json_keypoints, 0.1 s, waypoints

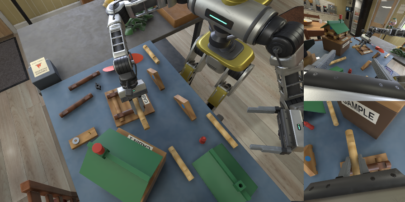R 500 -41 79, 18 49 -86, 94 -35 -1, 23. L 335 321 242, 57 -79 -23, -82 -58 -1, 110. Base. Camera 673 261 771, -31 -37 -88, -72 69 -4
{"right": {"points": [478.8, -99.3, 181.8, 479.8, -33.5, 79.2, 520.0, -48.6, 78.9]}, "left": {"points": [267.5, 415.6, 269.7, 282.4, 282.9, 241.3, 388.4, 358.1, 243.2]}, "base": [0.0, 0.0, 0.000]}

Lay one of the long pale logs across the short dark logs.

{"right": {"points": [519.6, -201.4, 179.0, 531.8, -140.3, 75.9, 550.6, -147.5, 75.8]}, "left": {"points": [267.1, 415.6, 269.4, 282.1, 283.0, 240.9, 388.1, 358.2, 242.8]}, "base": [0.2, -0.1, 0.000]}
